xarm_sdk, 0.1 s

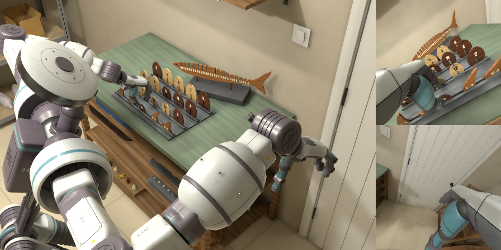R 615 -560 516, 0 0 -100, 100 0 0, 119, tips 21 -14 152, 30 130 154, 6 130 155. L 502 478 89, 6 1 -100, -96 -29 -6, 29, tips 21 -33 153, 30 -82 155, 6 -83 154. Base. Camera 57 -1144 1360, 29 70 -65, 91 -41 -3
right.set_servo_cartesian([615.5, -560.1, 515.9, -180.0, 0.0, 90.0])
right.set_gripper_position(850)
right.move_thumb(21.3, -13.6, 151.9)
right.move_index(30.0, 129.6, 153.6)
right.move_middle(5.7, 130.2, 154.5)
left.set_servo_cartesian([501.9, 478.5, 88.9, -176.4, -0.7, -73.2])
left.set_gripper_position(208)
left.move_thumb(21.2, -33.0, 152.8)
left.move_index(29.6, -82.2, 154.6)
left.move_middle(5.8, -82.8, 154.1)
base.move(0.0, 0.0, 0.0)

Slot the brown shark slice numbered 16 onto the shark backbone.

right.set_servo_cartesian([615.5, -560.0, 515.9, -180.0, 0.0, 90.0])
left.set_servo_cartesian([502.4, 477.1, 70.9, -176.5, -0.9, -73.2])
left.set_gripper_position(154)
left.move_thumb(21.2, -37.0, 152.8)
left.move_index(29.7, -77.2, 154.6)
left.move_middle(5.8, -78.7, 154.1)
base.move(-0.1, -0.1, 0.0)
